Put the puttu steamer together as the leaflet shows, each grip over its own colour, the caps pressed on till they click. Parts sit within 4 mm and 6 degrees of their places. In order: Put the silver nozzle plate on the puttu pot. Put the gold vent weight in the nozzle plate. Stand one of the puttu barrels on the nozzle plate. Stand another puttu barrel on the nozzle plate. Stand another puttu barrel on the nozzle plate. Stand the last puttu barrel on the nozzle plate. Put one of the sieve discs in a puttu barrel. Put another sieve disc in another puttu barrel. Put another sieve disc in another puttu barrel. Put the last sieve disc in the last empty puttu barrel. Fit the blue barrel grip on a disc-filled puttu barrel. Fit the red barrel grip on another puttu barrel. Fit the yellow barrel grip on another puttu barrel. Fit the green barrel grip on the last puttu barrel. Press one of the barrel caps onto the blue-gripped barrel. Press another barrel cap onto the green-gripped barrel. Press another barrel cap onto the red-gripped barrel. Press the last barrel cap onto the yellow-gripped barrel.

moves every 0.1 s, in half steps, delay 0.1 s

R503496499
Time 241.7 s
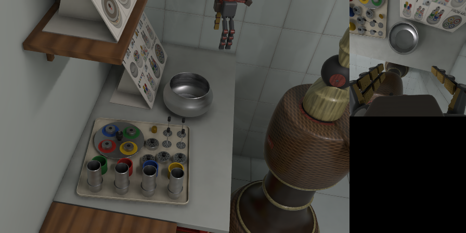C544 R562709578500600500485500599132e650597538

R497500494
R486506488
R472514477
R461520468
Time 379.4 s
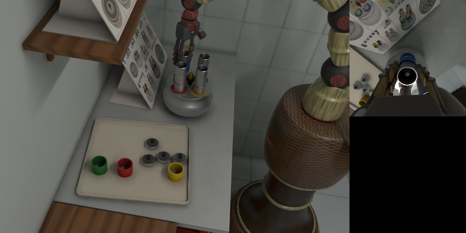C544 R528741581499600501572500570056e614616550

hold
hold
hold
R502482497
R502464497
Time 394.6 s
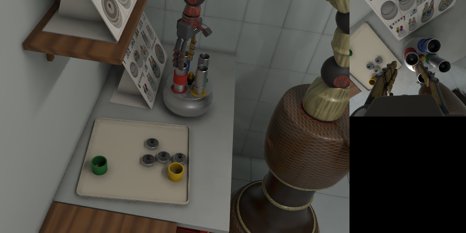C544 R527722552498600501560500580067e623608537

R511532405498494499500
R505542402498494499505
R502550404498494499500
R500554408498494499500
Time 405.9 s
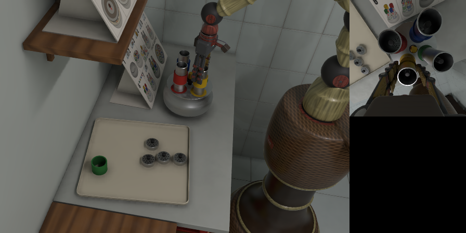C544 R546741557499600501550500587055e629608539

hold
R503500499500500500512
hold
hold
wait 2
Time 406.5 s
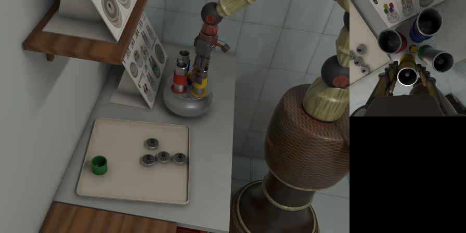C544 R546741557499600501550500587059e629608539

hold
hold
hold
R502482501
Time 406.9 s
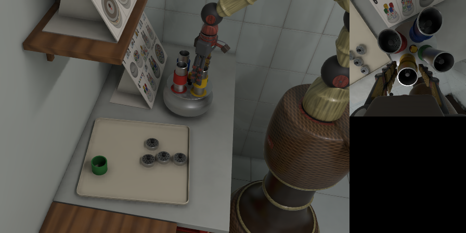C544 R546741557499600501550500587068e629608539

R502466501
R503444499
R501432498
R497432494
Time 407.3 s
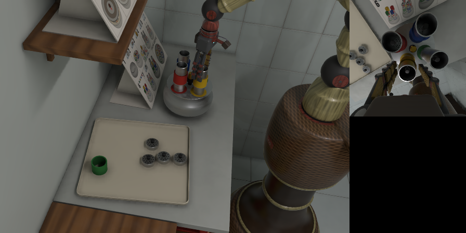C544 R546735557499600501550500587068e632606538

R489444487498500499500
R475460472498498499500
R461476459499496502500
R445494443502492504500
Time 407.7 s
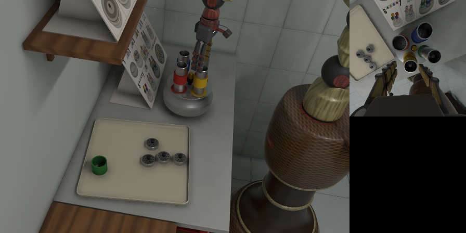C544 R544724555499600500550500587068e635604536

R435508433505488507500
R430518425506482510500
R428524424504478514504
R426528423503478515500
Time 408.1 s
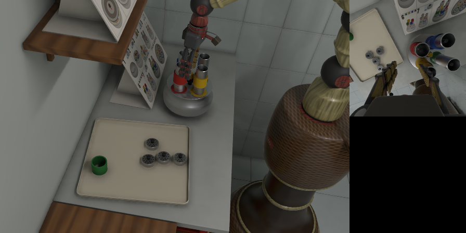C544 R531724543495600503544500590068e627606532

R426530423503478515500
R425530422503476515500
R424530424503476515500
R423532426502478517500
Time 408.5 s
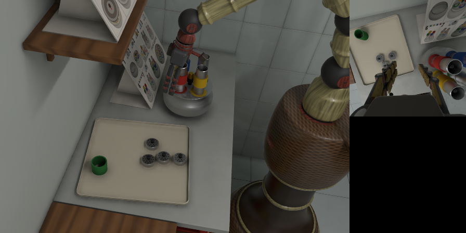C544 R513731524485599504526500597068e616612526

R424536427502478517500
R426538428502476517500
R426540428500476516500
R426544432500476516500
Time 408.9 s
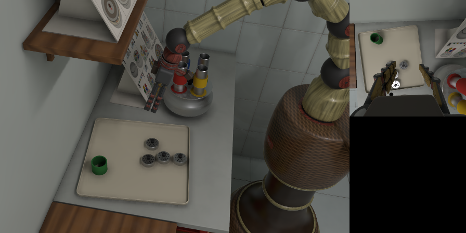C544 R497739508474597503510500599072e606620520

R425548434497476517500
R427550435497476517500
R426552437497478517500
R426552437497478517500
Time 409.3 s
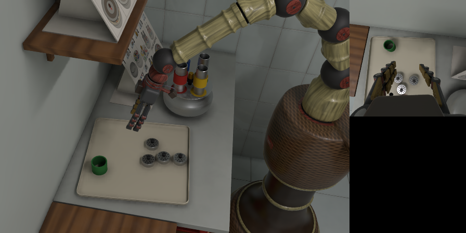C544 R481750493464593498493500600072e595631513

R428552436497476517500
R431550440497480514500
R435548444496484511500
R444538452497490510500
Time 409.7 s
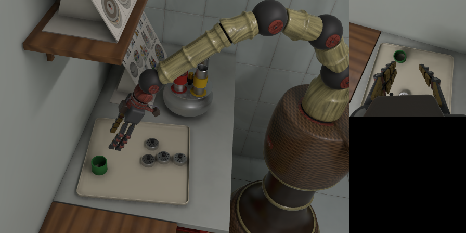C544 R465762479457590491478500598072e584645508

R456532464
R470520476498498503500
R484514488
R495504497
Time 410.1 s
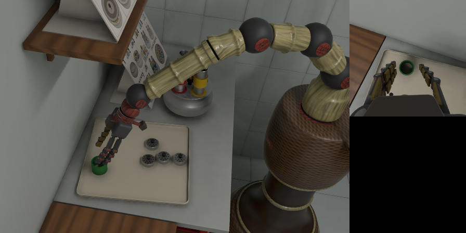C544 R455770470454588488474500596072e577657504

R499500502
hold
hold
hold
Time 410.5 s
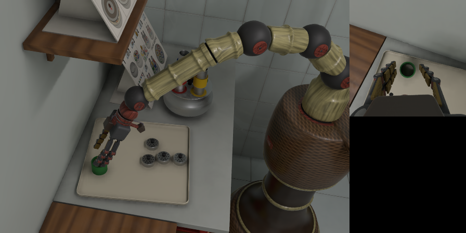C544 R454771469454588487473500596072e576659503

hold
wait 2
R504494505
hold
R502494504
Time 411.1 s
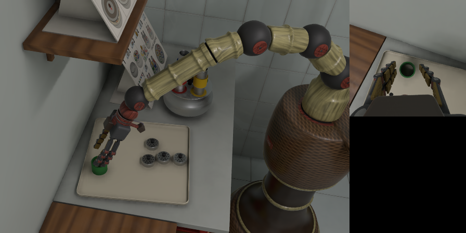C544 R454771469454588487473500596072e576659503

hold
hold
R503504502499500502497
R503514502
R504526500
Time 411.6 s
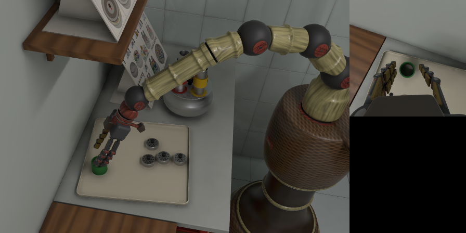C544 R454771469453587487473500596072e576659503

R503534499
R502538501
R503536502500500500494
R502526504
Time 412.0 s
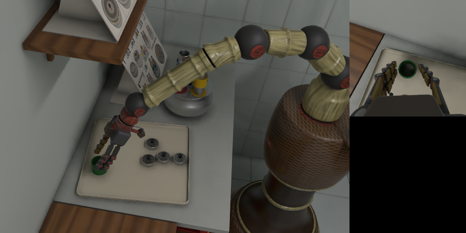C544 R454779469453587487473500596069e574663503

R503514502
R503506502
hold
hold
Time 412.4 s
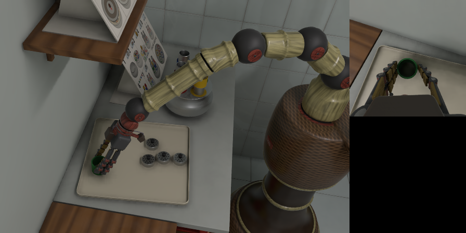C544 R454783469453587487473500596063e574666503

R501494503499500502460
R501494503500500500460
R501496503500500500460
R502496501
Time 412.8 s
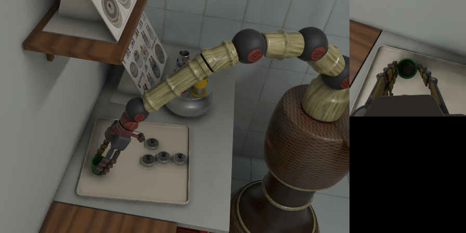C544 R454783469453587487473500596062e574666503

R503496502500500500460
R503496502500500500490
R503496502500500500490
R503496502500500500490
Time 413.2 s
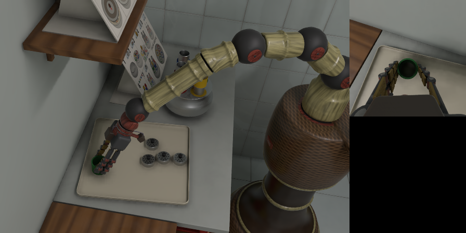C544 R454783469453587487473500596057e573666502

hold
hold
R501496503
hold
hold
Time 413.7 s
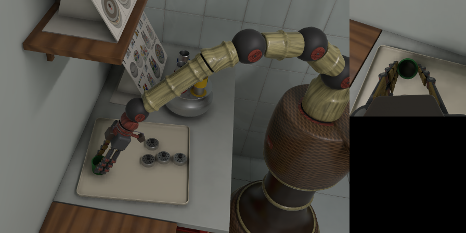C544 R454783469453587487473500596056e574666502

hold
R503482502
R506468506
R515456518
R527454534
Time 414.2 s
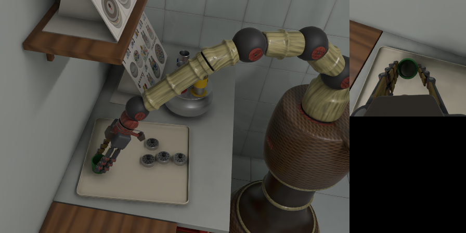C544 R454781469453587487473500596056e574664503

R537446549500498500500
R545438558501496498500
R550432565501494498500
R554428567501492498500
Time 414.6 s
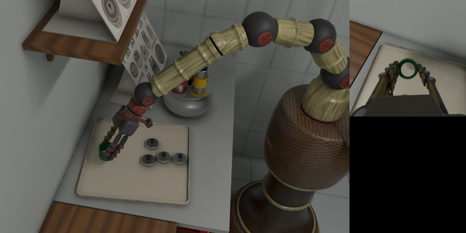C544 R461770478453587487472500596056e581651508

R554428570501492498500
R556428571501492498500
R555428568499490497500
R554428570499490497500
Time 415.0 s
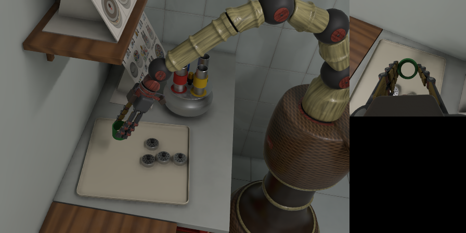C544 R473756493453587484467499594056e592635517

R556428571500490500500
R558430572500490500500
R560432573501490498500
R560434573499492497500
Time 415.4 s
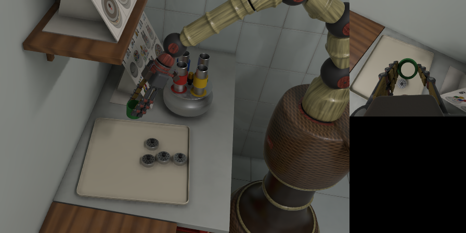C544 R483743505454587481461499592056e605623526

R561440574499492497500
R563442575501490498500
R567448577501490498500
R568452578501490498500
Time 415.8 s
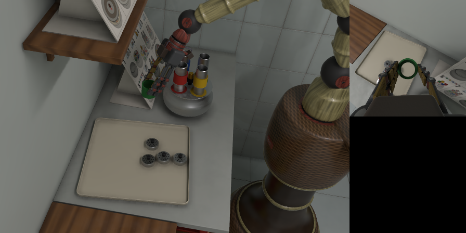C544 R497729523456587478454499589056e618614533

R572458580501490498500
R573464581501490498500
R574472579501492498500
R576478580500492500500
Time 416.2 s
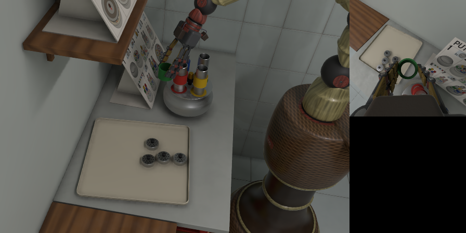C544 R512720539458587475448499585056e632609538

R579486580501490498500
R579492580501490498500
R579496580501490498500
R580500578501492498500
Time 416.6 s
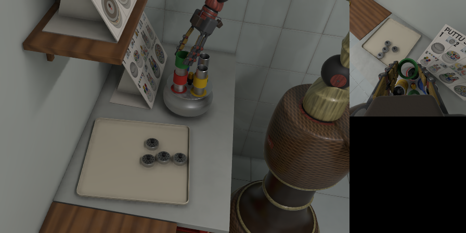C544 R528717556460587472442499582056e642606541

R576500573501494498500
R568502566501496498500
R556502555
R544504544
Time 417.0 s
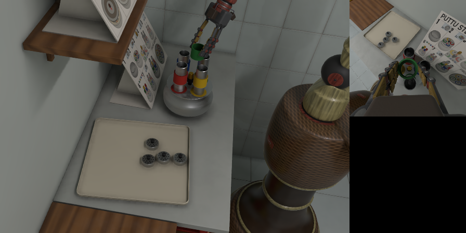C544 R542717570461587470439499579056e648606543

R528506528
R515510513
R507506504
hold
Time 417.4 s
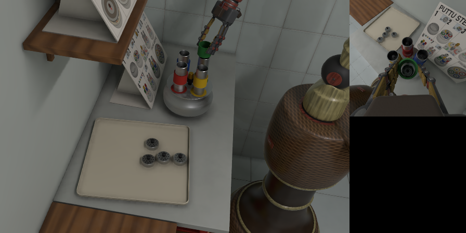C544 R549719579462587470438500579056e649606545

R504496498
hold
hold
hold
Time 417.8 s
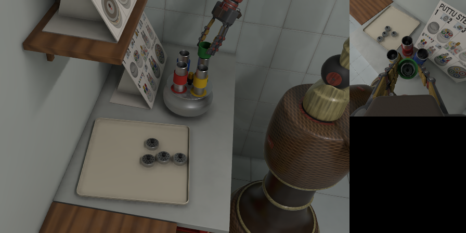C544 R550720579462588471438499579056e649606545

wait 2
R503498495
hold
R503498495
hold
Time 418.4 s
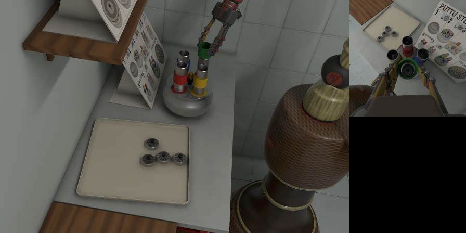C544 R550720578462588471438499579056e649606545

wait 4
R504500500
R506506501499500502500
R504510500
R503512499
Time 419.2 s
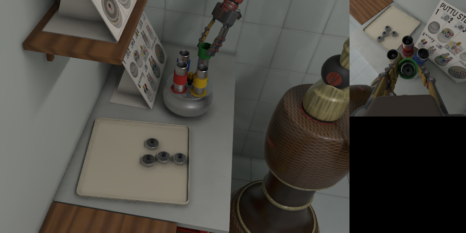C544 R550721579462587470438500579056e649606545

R503516499
R503524499
R503534499
R503542499
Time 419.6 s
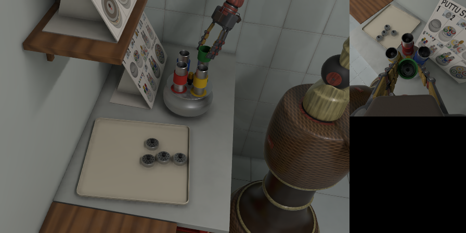C544 R550726579461587470438500579056e647607547

R503550499502500501500
R502550497
R504544498
R503534499
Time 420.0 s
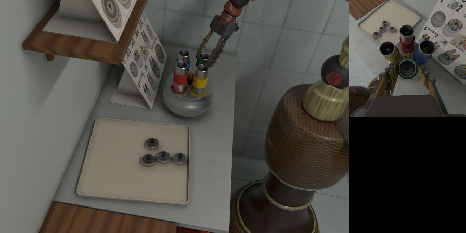C544 R550736579461587470438499579056e643611550

R503524499
R502516497
Re486500508
hold
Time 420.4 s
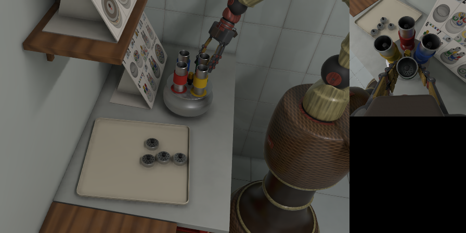C544 R550743579461587471438499579056e641613552

R503498499
hold
R503498499500500500511
hold
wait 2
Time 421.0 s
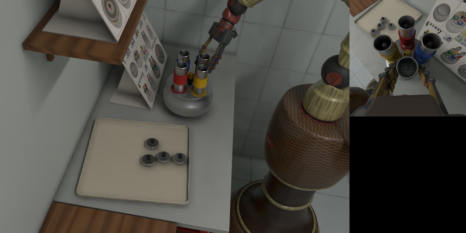C544 R550743579461587470438499579056e640613552

hold
hold
hold
hold
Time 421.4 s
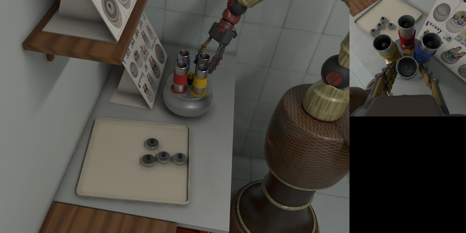C544 R550743579461587471438499579067e640613552

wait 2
R504482498
R502464497497500501500
R500442496
R497430494500500500500
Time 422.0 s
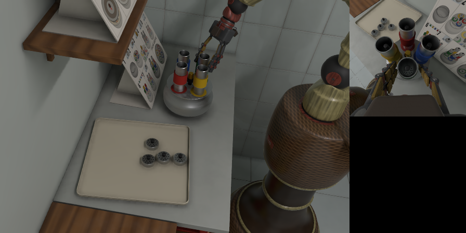C544 R550740579461587470438500579067e642612551

R487420483
R477422471502502497500
R462432458503506495500
R450448446504508493500
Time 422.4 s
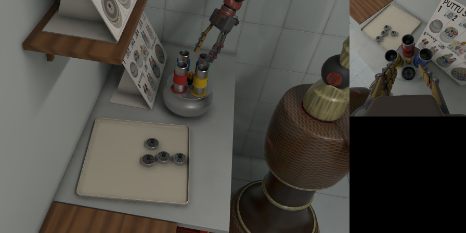C544 R547725575461588471439499579067e647607546

R438468435506512490500
R431484426507514488467
R428500420510516487500
R429512418508516486500
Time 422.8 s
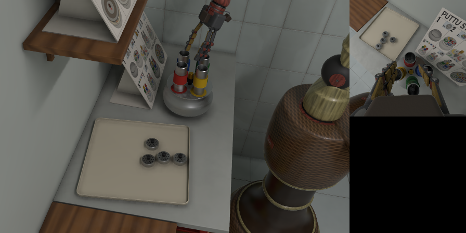C544 R536718564465591477445500583067e643605541

R436526418507516488500
R443538419507516488500
R451552421507518488500
R454560423504518489500
